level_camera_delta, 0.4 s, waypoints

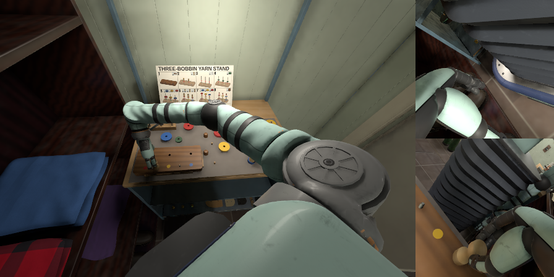R -203 523 297, 0 100 0, 26 0 -96, 17, tips 12 24 104, 18 55 105, 4 54 104. L -210 969 -209, 4 96 -28, 13 -28 -95, 81, tips 13 10 103, 18 -89 104, 3 -90 105. Base. Head -36 48. Camera 1435, 3 77 63, 100 -4 0

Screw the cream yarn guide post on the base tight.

R501499500500587500485t505524491i499483494m500494498 L500500500500500500500t500500500 B500500500
